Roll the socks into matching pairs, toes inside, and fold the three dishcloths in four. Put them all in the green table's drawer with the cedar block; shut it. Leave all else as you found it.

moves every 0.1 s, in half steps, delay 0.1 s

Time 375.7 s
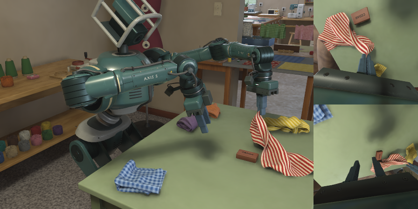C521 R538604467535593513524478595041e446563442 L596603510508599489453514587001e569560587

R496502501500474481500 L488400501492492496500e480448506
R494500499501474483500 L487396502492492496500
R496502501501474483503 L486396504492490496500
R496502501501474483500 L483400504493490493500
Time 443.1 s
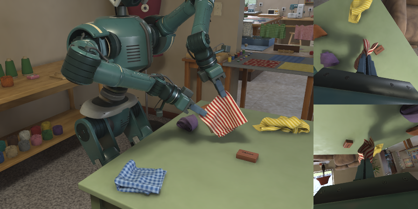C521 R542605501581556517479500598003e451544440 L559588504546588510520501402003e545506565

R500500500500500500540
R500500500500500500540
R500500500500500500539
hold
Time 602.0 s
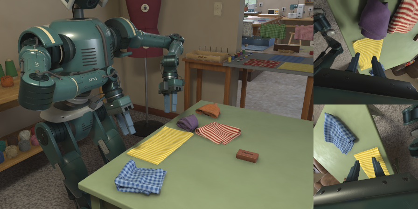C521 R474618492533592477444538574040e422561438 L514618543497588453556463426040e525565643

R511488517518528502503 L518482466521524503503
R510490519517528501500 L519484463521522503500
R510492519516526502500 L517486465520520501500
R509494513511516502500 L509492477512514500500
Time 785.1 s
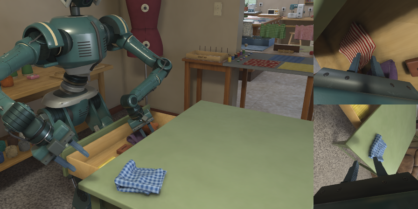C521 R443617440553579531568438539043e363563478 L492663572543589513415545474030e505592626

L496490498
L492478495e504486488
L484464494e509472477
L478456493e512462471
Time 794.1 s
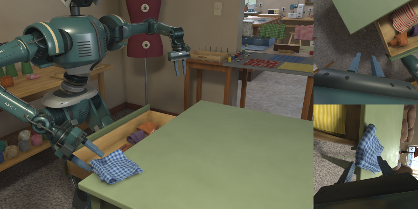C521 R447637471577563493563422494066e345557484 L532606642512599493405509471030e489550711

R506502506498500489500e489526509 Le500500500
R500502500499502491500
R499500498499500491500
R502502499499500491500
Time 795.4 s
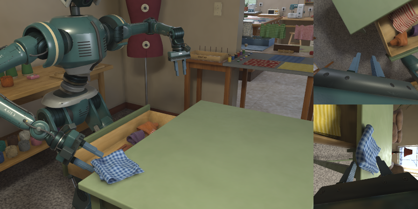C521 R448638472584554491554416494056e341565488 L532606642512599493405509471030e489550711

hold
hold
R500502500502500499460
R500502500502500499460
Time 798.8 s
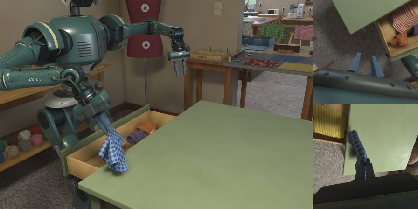C521 R462607471541591496591459490004e367565477 L532606642512599493405509471030e489550711

R532464501501500521500
R534464501503500519500
R537464502503500519500
R538466504501500521500
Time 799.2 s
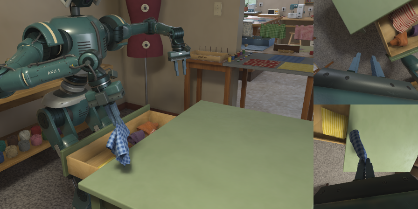C521 R469600471527596498596473489004e384565476 L532606642512599493405509471030e489550711

R538470506500500519500
R536476512502500518500
R535482518502500518500
R538488525500500512500
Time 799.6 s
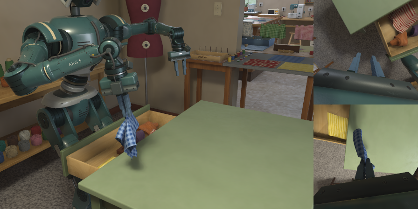C521 R477594473513599499599487489004e400562478 L532606642512599493405509471030e489550711

R545492535
R549494547499498503500
R555494555
R558496560501500502500
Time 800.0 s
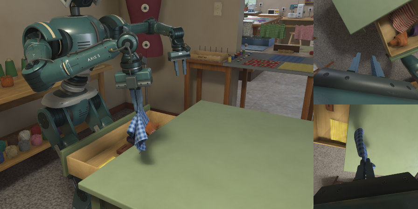C521 R487592481508600499599491490004e412561482 L532606642512599493405509471030e489550711

R554498558
R548496555501500502500e551490527
R543496551e545488525
R531498537
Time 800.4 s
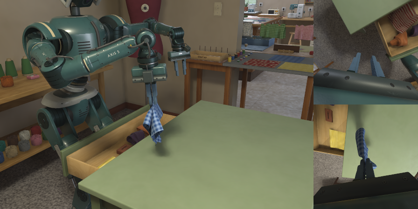C521 R498591493507600499599493489004e423559487 L532606642512599493405509471030e489549711

R520500523501500502500
R508500509
hold
R500500500
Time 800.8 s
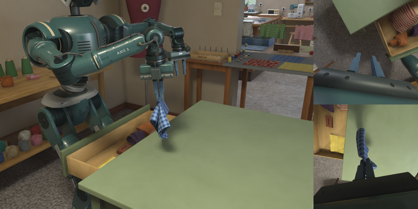C521 R501591497507600500599493489004e426559489 L532606642512599493405509471030e489549711

hold
hold
hold
hold
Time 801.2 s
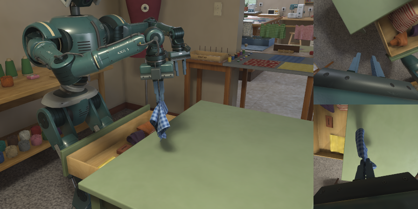C521 R501591497507600500599493489004e426559489 L532606642512599493405509471030e489549711

hold
hold
hold
hold
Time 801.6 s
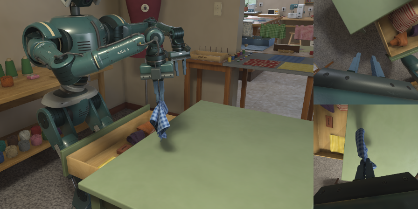C521 R501591497507600500599493489004e426559489 L532606642512599493405509471030e489549711

hold
hold
hold
hold
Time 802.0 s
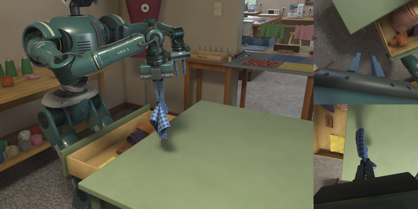C521 R501591497507600500599493489004e426559489 L532606642512599493405509471030e489549711

hold
R514500515498498497500
R531500530498496494500
R545502543499494491500
R551502548501494490500
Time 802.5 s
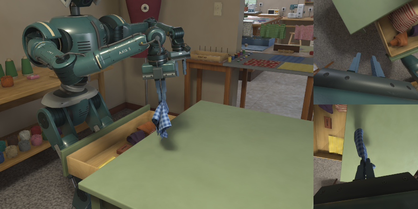C521 R506591501510600499599490491004e430559492 L532606642512599493405509471030e489549711

R555502552501494490500
R558500556499494491500
R562500558498494489500
R559502557500494488500e537492538
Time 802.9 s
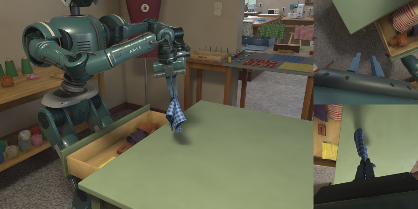C521 R517591513516599500599484496004e439559500 L532606642512599493405509471030e489549711

R558502556501494490500e536488541
R554502553499494491500
R555502555499494491500
R555506555499494491500
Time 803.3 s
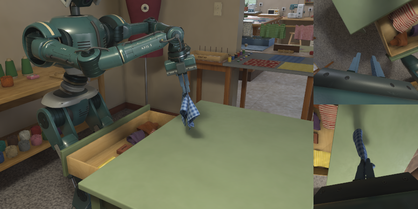C521 R529592524523597500597477500004e446557510 L532606642512599493405509471030e489549711

R556506557501494490500
R557508558502494492500
R557510558500494493500
R557510558499492491500
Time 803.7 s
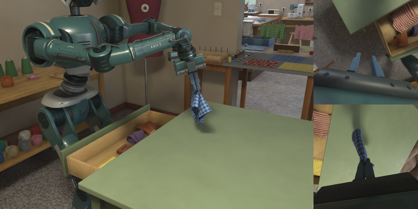C521 R541594536528596502596471504004e454555524 L532606641512599493405509471030e489549711

R550512551501492490500
R543514544501494490500
R531514530499494491500
R520514520500494493500
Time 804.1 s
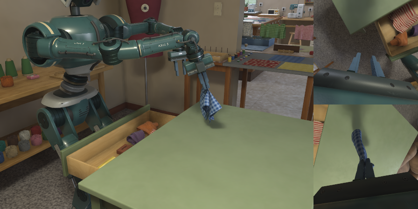C521 R551596547534594504594466509004e458552538 L532606642512599493405509471030e489549711

R497520507501496494500
R473526499
R454530492501500497500e468552411
R443530494e464546416
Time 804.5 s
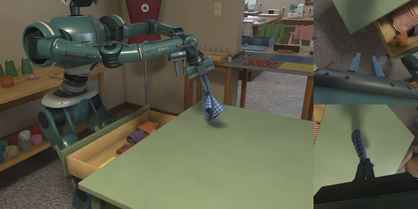C521 R549601548538593504592462511004e454560527 L532606642512599493405509471030e489549711

R445530496502498499500
R449528495
R452526496
R452526496499500498500
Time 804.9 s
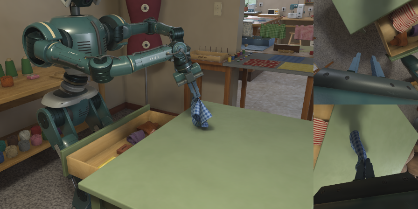C521 R538607547539592505591461511004e447568514 L532606642512599493405509471030e489550711

R453526495
R453526495
R455526493502500499500
R455530493501500497500
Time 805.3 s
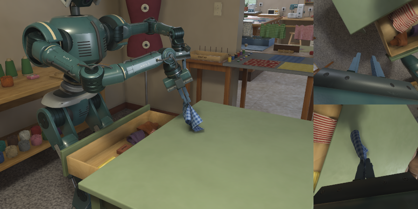C521 R528612546540592505591460511004e439575507 L532606642512599493405509471030e489550711

R455532493
R455532496501498497500e461522470
R456532495e461518470
R455534493501500497500
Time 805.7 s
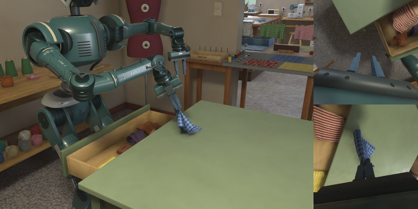C521 R518619544542590505590457511004e431580500 L532606642512599493405509471030e489550711

R453536495501500497500
R449536495501500497500
R449538495501500497500
R452536493
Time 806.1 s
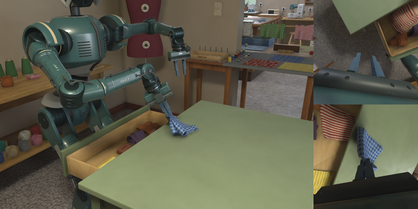C521 R508626543544590506589455510004e422585496 L532606642512599493405509471030e489550711

R462530496501500497500
R473520499
R486510500499500498500
hold
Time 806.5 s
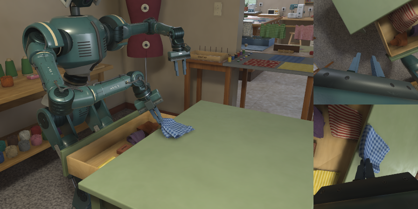C521 R501632542546589506588454510004e416588494 L532606642512599493405509471030e489550711

hold
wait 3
R501500497
hold
R502500499
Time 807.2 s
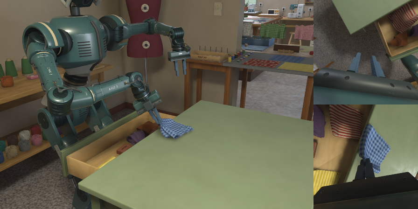C521 R501632542546589506588454510004e416588494 L532606642512599493405509471030e489550711

hold
hold
R487508502499498498500
R473516503499496498500
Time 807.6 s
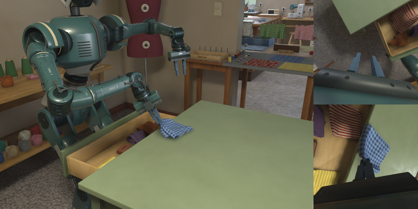C521 R501632542546589506588454510004e415588493 L532606642512599493405509471030e489550711

R463524505500496500500e471506488
R458526506
R458528506500496500500
R460528505
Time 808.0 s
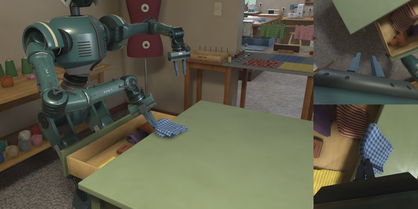C521 R493636543546588506588453512004e409590491 L532606642512599493405509471030e489550711

R465530501501496502500
R469530501
R472530501499496503500
R473530503
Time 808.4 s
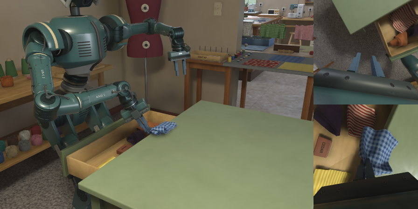C521 R486643544545589508588454514004e403592491 L532606642512599493405509471030e489550711

R477530501
R477530498498496501500
R482528498e486500497
R483528497501498502500
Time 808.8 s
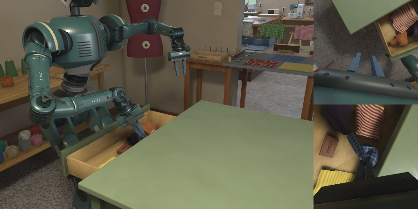C521 R481649544544589508588455517004e399594490 L532606642512599493405509471030e489550711

R485528495501498502500
R485528495499498503500
R486526497
R486526497
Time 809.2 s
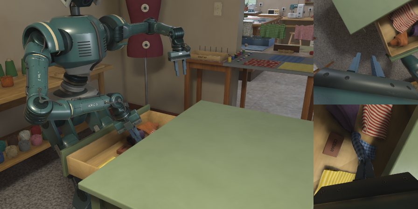C521 R478655543543590509588456518004e396595491 L532606642512599493405509471030e489550711

R487524494500498500500
R486522493
R485520491500498500500
R485520491
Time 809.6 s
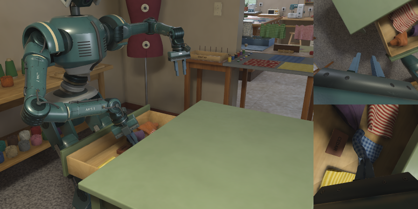C521 R475660542543590510588456519004e393596491 L532606642512599493405509471030e489550711

R486516490500498500500
R487514492
R486512490500498500500
R486510490
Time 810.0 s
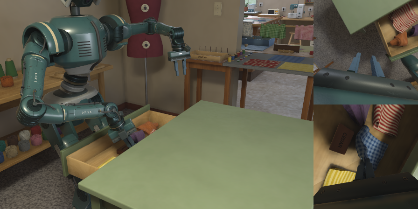C521 R472663540542590510588456519004e389595490 L532606642512599493405509471030e489550711

R485506488500498500500
R485506488
R490504492500498500500e495490492
R492502495
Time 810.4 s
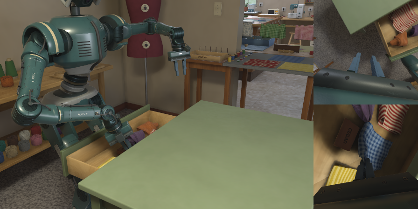C521 R469665538542590511588456520004e387594489 L532606642512599493405509471030e489550711

hold
hold
R500500500
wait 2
R500500500498498501524
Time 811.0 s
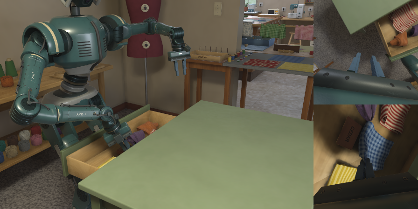C521 R468665537542590511588456521004e387593488 L532606642512599493405509471030e489550711

hold
R500500500500500500500
hold
hold
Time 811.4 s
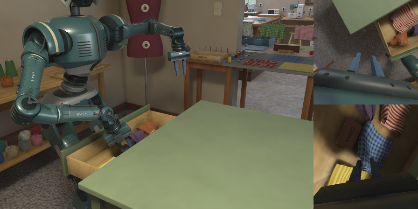C521 R468665537542590511588457521028e387593488 L532606642512599493405509471030e489550711

hold
R500498500
hold
R499496498
R494486499
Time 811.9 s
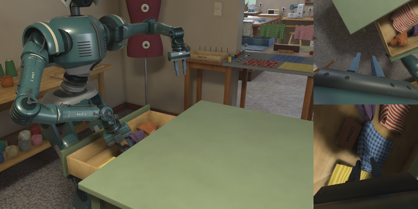C521 R468664537542590511588457521028e387593488 L532606642512599493405509471030e489550711

R489472498
R481456496
R477450494
R478456495
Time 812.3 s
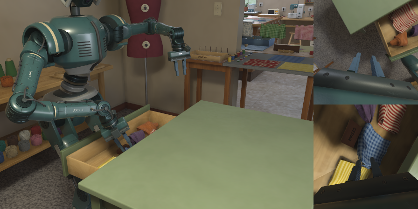C521 R464656536542590511588457521028e383589485 L532606642512599493405509471030e489550711

R485466495
R492482498
hold
hold
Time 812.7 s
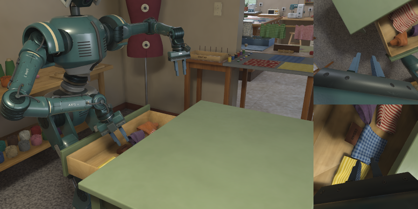C521 R462652536542590511588457521028e381587484 L532606642512599493405509471030e489550711

R500500500
L499500498498498501500
L496504493497486507500
L491508487498474511500
L488508482497468514500
L484508479495466515500
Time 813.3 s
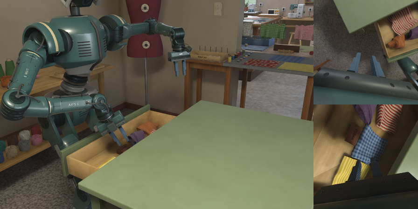C521 R462651536542590511588457521028e381587484 L530607640508599492409504459030e491550710

L483510478495466515500
L484512475495466515500
L483512473495466515500
L481512472495468515500
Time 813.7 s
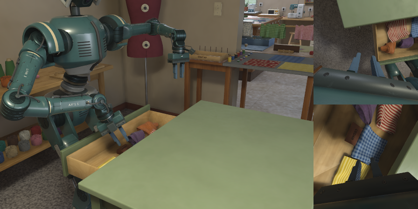C521 R462651536542590511588457521028e381587484 L527609635499599489422492438030e494551707

L480512470496468512500
L479514468497466514500
L479514468495466515500
L480514465495466515500
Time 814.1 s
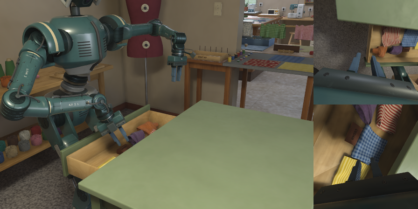C521 R462651536542590511588457521028e381587484 L523612628492599485441483421030e498552704

L481516467495468515500
L480516465495468515500
L478516466495466515500
L478516466496466512500
